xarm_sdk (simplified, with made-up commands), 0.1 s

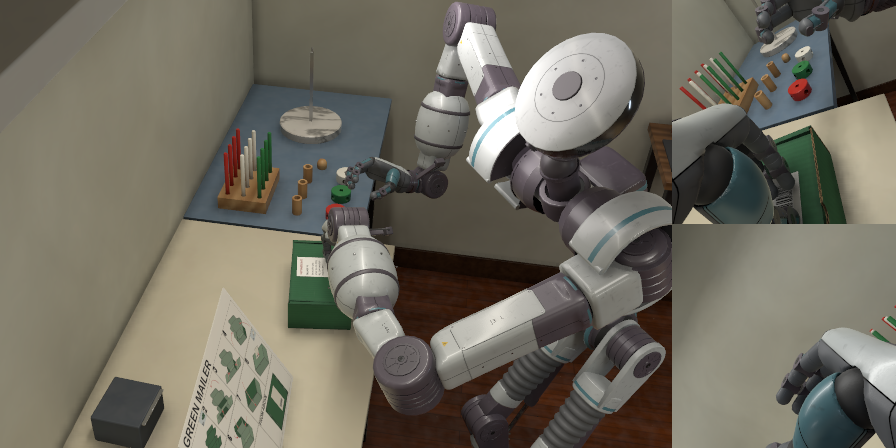R 277 -537 1006, 77 64 5, 58 -73 36, 43, tips 21 26 153, 30 90 154, 6 90 154. L 412 -393 902, 1 -6 -100, 11 99 -6, 18, tips 20 -39 153, 30 -78 155, 6 -78 154. Base. Camera 1076 1097 2243, -32 -73 -60, -92 38 3
right.set_servo_cartesian([277.1, -536.8, 1006.3, 82.0, -68.6, 137.4])
right.set_gripper_position(310)
right.move_thumb(21.3, 26.3, 153.1)
right.move_index(29.9, 90.2, 154.3)
right.move_middle(5.8, 90.0, 154.1)
left.set_servo_cartesian([412.5, -392.6, 902.2, -176.6, 0.7, 173.6])
left.set_gripper_position(132)
left.move_thumb(20.1, -38.8, 152.9)
left.move_index(29.5, -77.7, 154.6)
left.move_middle(5.6, -77.6, 154.5)
base.move(0.0, 0.0, 0.0)

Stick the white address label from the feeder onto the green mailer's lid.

right.set_servo_cartesian([277.5, -537.3, 1006.0, 81.9, -68.6, 137.5])
right.set_gripper_position(312)
right.move_thumb(21.4, 26.0, 153.1)
right.move_index(29.8, 90.3, 154.2)
right.move_middle(5.8, 90.1, 154.1)
left.set_servo_cartesian([413.4, -389.6, 919.2, -176.3, 0.6, 173.7])
left.set_gripper_position(200)
left.move_thumb(23.1, -31.8, 153.9)
left.move_index(29.5, -82.7, 154.6)
left.move_middle(5.6, -83.7, 154.5)
base.move(-0.1, -0.1, 0.0)
